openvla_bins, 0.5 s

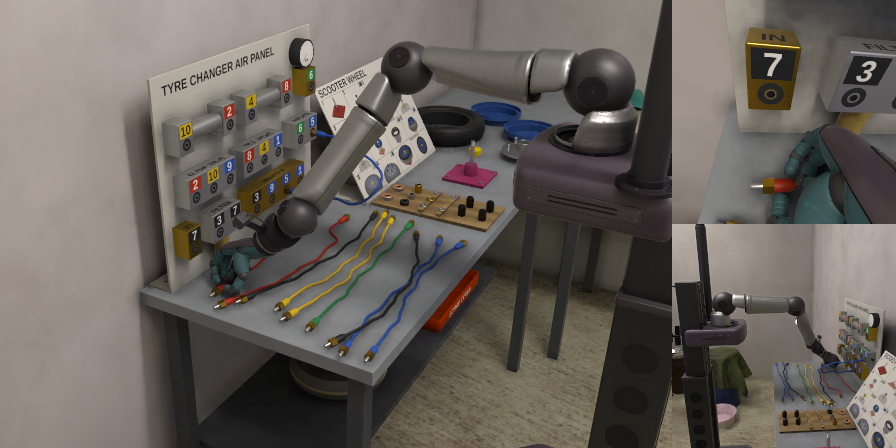R -234 134 1545, -38 92 12, -62 -35 70, 11, tips 17 28 106, 17 65 108, 7 43 74, -10 40 66, -21 39 59. Base. Camera 1616, 1 -89 -45

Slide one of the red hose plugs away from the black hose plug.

126 131 128 128 125 126 29 128 128 128 128 128 128 128 128 128 128 128 128 128 128 128 128 128 128
